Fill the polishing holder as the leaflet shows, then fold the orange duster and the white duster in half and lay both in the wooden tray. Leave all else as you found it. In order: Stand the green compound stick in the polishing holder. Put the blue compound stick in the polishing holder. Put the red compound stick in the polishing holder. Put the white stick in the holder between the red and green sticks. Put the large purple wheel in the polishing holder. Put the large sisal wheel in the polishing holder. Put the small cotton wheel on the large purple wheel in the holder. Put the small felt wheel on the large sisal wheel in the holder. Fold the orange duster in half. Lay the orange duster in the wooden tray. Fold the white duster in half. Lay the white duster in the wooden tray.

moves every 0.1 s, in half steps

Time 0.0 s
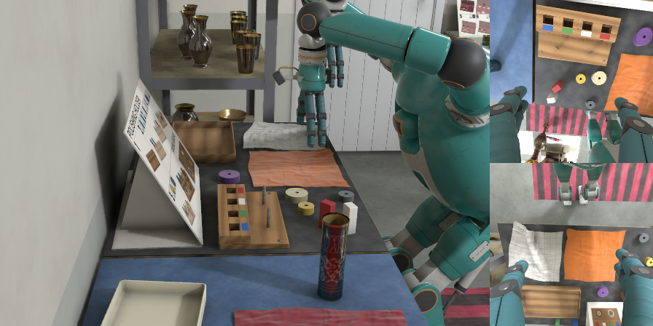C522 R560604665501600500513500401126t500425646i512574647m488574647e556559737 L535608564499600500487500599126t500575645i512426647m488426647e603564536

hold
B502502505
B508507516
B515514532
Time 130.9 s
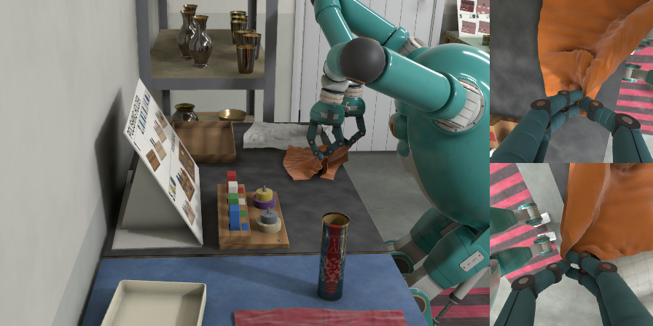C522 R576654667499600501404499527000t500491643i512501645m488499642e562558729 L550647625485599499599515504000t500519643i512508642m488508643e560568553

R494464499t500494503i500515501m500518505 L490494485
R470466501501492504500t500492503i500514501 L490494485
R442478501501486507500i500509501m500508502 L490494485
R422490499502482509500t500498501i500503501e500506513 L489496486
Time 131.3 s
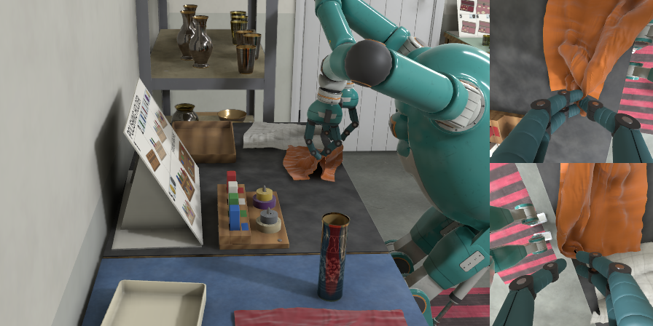C522 R568648667496600501402496521013t500484645i512515646m488514647e565556733 L548646621485599499599515504000t500519643i512508642m488508643e562568550

R416498498502480509500e497508505 L490496488
R415500499503480510500i500499500 L495496491
R414502502502480512500
R414502502502480512500
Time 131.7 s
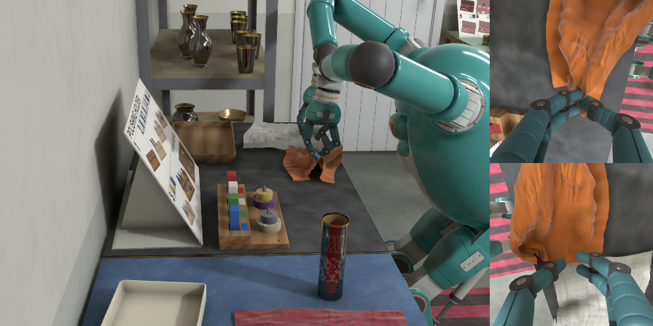C522 R549649667488599501401488506014t500484646i512515647m488515647e563559734 L547645620485599499599515504000t500519643i512508642m488508643e563568548

R419500501500480510500
R435500499499484508500e494510499
R453500499501488507500
R476500499 L500500500
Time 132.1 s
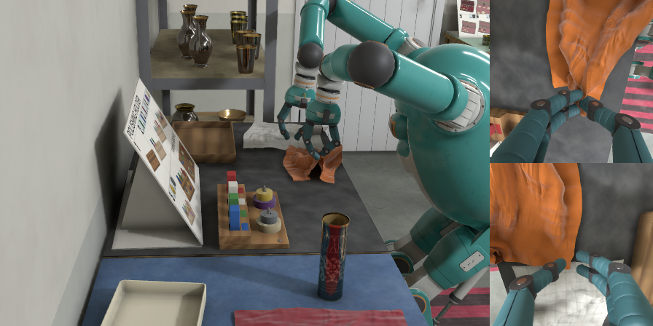C522 R536649667483599500402483495014t500484646i512515647m488515647e562562734 L547645620485599499599515504000t500519643i512508642m488508643e563568548

hold
R500500500498500501500
hold
R498502501
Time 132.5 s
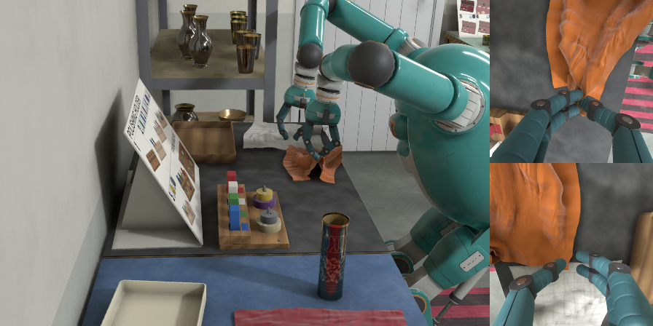C522 R536649667483598499402483494014t500484646i512515647m488515647e561562735 L547645620485599499599515504000t500519643i512508642m488508643e563568548

R494516505500500510500
R491532508499500518500
R494536505498500517500
R497534503498500510500
